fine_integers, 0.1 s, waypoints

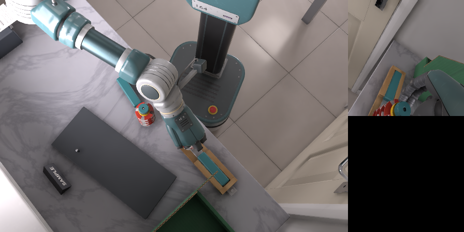R 435 84 135, -1 1 -100, 51 86 1, 19, tips 15 30 124, 24 64 125, 6 65 125, -10 41 64, -21 39 58. Camera 609 119 981, -23 -11 -97, -40 92 -1
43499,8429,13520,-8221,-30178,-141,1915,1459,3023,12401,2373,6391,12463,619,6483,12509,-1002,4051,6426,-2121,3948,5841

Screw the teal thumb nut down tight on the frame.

43420,8614,13520,-15604,-27125,-15,326,1767,5082,11679,2172,5393,12160,525,5291,11997,-1002,4049,6141,-2024,3943,5601
